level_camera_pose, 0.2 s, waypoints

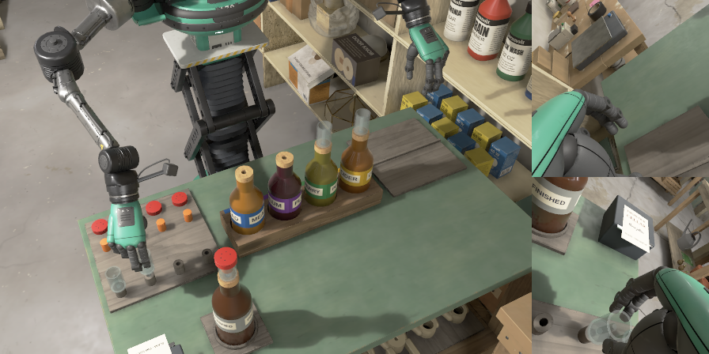R -296 937 686, -1 100 1, 14 1 -99, 27, tips 15 25 124, 24 67 125, 6 66 125, -10 41 57, -21 41 52. L 357 786 1093, -1 100 0, -48 0 88, 53, tips 15 -13 124, 24 -80 126, 7 -81 125, -10 -40 66, -22 -40 59. Base. Camera 1043, -2 71 70, 100 3 0
R426734422499600501514501401027t500500500i500500500m500500500r500500500l500500500 L589697523499600500452500588053t500500500i500500500m500500500r500500500l500500500 B500500500

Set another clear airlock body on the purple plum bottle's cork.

R430725423499600501516501401012t501513497i499493499m500494498r499501499l500501499 L589696523499600500452500588053r500500499
